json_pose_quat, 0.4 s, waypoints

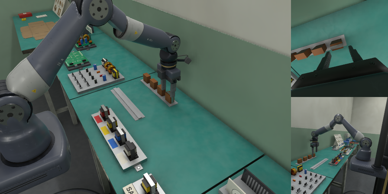R 640 46 69, -1 0 -100, 0 -100 0, 59. Base. Camera 170 -627 618, 38 72 -58, 87 -49 -5
{"arm": {"position": [0.640, 0.046, 0.069], "rotation": [0.002, 1.000, 0.002, -0.003], "gripper": 0.059}, "base": [0.000, 0.000, 0.000]}

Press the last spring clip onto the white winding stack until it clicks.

{"arm": {"position": [0.653, 0.051, 0.070], "rotation": [0.001, 1.000, 0.002, 0.000]}}
